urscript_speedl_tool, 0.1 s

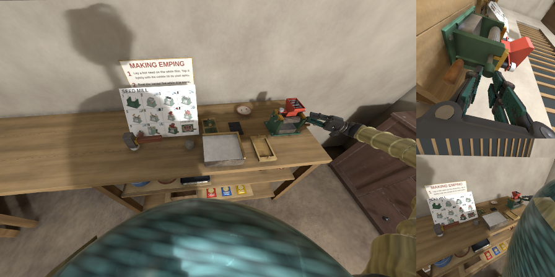R 643 580 654, -88 0 48, 0 -100 1, 23. Camera 675, 0 77 64, 100 0 0

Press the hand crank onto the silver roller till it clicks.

speedl(in_tool([0.007, -0.004, 0.012, 0.00, 0.00, 0.00]), a=5)
rq_move(255)
